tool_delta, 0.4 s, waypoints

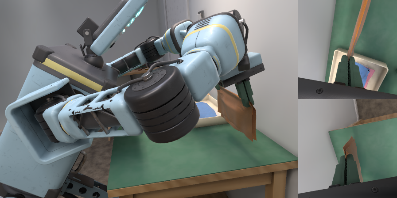R 250 199 569, 30 95 4, -95 30 -9, 2. L 235 199 776, 29 96 3, -95 29 -8, 2. Base. Camera 1178, -3 27 96, 99 11 0

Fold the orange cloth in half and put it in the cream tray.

R490498500501500500498 L490498500501500500503 B500500500
